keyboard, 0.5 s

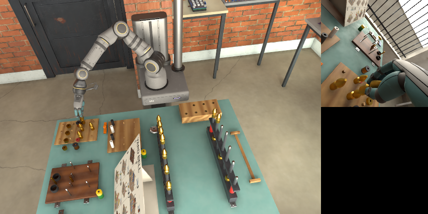R -473 946 851, -13 99 -7, -13 -9 -99, 7, tips 13 30 104, 20 48 105, 5 51 105. Base. Camera 1070, -4 73 68, 100 5 0

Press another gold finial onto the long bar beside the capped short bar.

> d103 r48 s38 q7 x7
